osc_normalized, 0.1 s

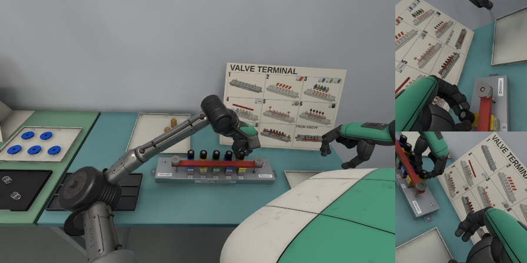R 436 -225 159, 0 0 -100, 86 50 0, 37, tips 15 21 124, 23 73 125, 6 72 125, -10 40 66, -21 39 60. L 506 1 90, -1 -5 -100, -58 81 -3, 13, tips 15 -34 123, 25 -62 125, 6 -61 124, -10 -43 56, -22 -42 51. Base. Camera 121 160 535, 73 -3 -68, -1 -100 4

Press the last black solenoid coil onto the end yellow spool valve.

[0.000, 0.000, 0.000, 0.000, 0.000, 0.000, 0.24, 0.000, 0.000, 0.000, 0.000, 0.000, 0.000, 0.000, 0.000, 0.000, 0.000, 0.000, 0.000, 0.000, 0.000, 0.000, 0.000, 0.000, -0.021, 0.000, 0.000, 0.000, 1.00, 0.000, 0.000, 0.000, 0.000, 0.000, 0.000, 0.000, 0.000, 0.000, 0.000, 0.000, 0.000, 0.000, 0.000, 0.000, 0.000, 0.000, 0.000]
